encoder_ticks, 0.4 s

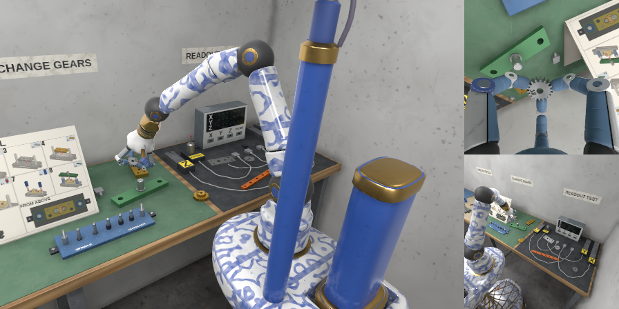R joints 7 27 37 108 -42 24 16, 573 218 157, 46 20 -87, 63 62 47, 32, tips 0 -28 133, 21 12 130, -17 10 131. Torso joints 583. Base. Camera -377 577 704, 68 -58 -45, -62 -78 7
2127,2357,2474,3280,1568,2323,2232,32,0,-28,133,21,12,130,-17,10,131,583,0,0,2048

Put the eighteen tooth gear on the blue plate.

2127,2358,2474,3278,1568,2324,2231,17,0,-17,127,12,2,124,-9,4,127,583,-53,50,2048
